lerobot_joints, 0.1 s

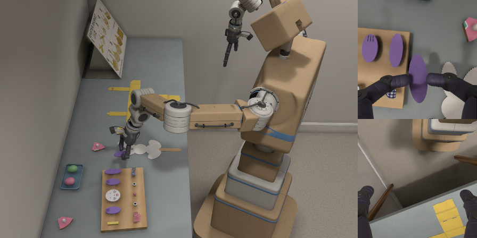R joints 142 29 -105 126 -71 41 99, 288 -192 266, 0 0 -100, 0 100 0, 126, tips 0 -74 146, 0 74 147. L joints 104 44 -115 80 -70 -8 -104, 510 442 81, 27 22 -94, 64 -77 0, 21, tips 0 20 130, 0 -17 131. Torso joints 469. Base. Camera -147 1374 1327, 29 -67 -68, -90 -43 4
{"right_j1.pos": 142.1, "right_j2.pos": 28.5, "right_j3.pos": -104.9, "right_j4.pos": 126.1, "right_j5.pos": -71.0, "right_j6.pos": 41.2, "right_j7.pos": 98.8, "right_grip.pos": 100, "right_thumb_x.pos": 0.0, "right_thumb_y.pos": -74.4, "right_thumb_z.pos": 146.1, "right_index_x.pos": 0.0, "right_index_y.pos": 73.6, "right_index_z.pos": 146.7, "left_j1.pos": 103.6, "left_j2.pos": 43.6, "left_j3.pos": -115.0, "left_j4.pos": 79.5, "left_j5.pos": -69.8, "left_j6.pos": -8.2, "left_j7.pos": -104.2, "left_grip.pos": 16, "left_thumb_x.pos": 0.0, "left_thumb_y.pos": 19.9, "left_thumb_z.pos": 130.3, "left_index_x.pos": 0.0, "left_index_y.pos": -17.3, "left_index_z.pos": 130.5, "t1.pos": 469.2, "forward.pos": 0.0, "left.pos": 0.0, "turn_left.pos": 0.0}

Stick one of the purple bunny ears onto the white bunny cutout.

{"right_j1.pos": 142.1, "right_j2.pos": 28.6, "right_j3.pos": -104.9, "right_j4.pos": 126.1, "right_j5.pos": -71.0, "right_j6.pos": 41.2, "right_j7.pos": 98.8, "right_grip.pos": 100, "right_thumb_x.pos": 0.0, "right_thumb_y.pos": -74.4, "right_thumb_z.pos": 146.1, "right_index_x.pos": 0.0, "right_index_y.pos": 73.6, "right_index_z.pos": 146.7, "left_j1.pos": 100.2, "left_j2.pos": 34.3, "left_j3.pos": -113.9, "left_j4.pos": 73.1, "left_j5.pos": -70.3, "left_j6.pos": -7.8, "left_j7.pos": -99.2, "left_grip.pos": 5, "left_thumb_x.pos": 0.0, "left_thumb_y.pos": 14.1, "left_thumb_z.pos": 127.6, "left_index_x.pos": 0.0, "left_index_y.pos": -8.4, "left_index_z.pos": 126.5, "t1.pos": 469.2, "forward.pos": 0.0, "left.pos": 0.0, "turn_left.pos": 0.0}
